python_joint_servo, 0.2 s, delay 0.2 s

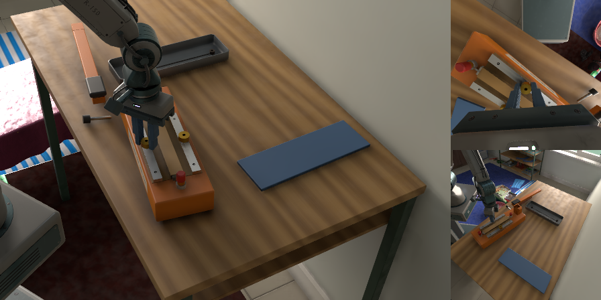R joints -9 19 -40 130 18 37 131, 390 -173 89, -1 -1 -100, -9 100 -1, 21. Torso joints 449. Base. Camera -327 -757 909, 64 36 -68, 52 -86 4
arm.servo_j([-0.164, 0.328, -0.691, 2.262, 0.317, 0.646, 2.294])
arm.gripper.move(0.021)
torso.move(0.449)
base.move(0.000, 0.000, 0.000)

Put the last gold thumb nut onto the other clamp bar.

arm.servo_j([-0.162, 0.329, -0.689, 2.262, 0.320, 0.645, 2.292])
arm.gripper.move(0.036)
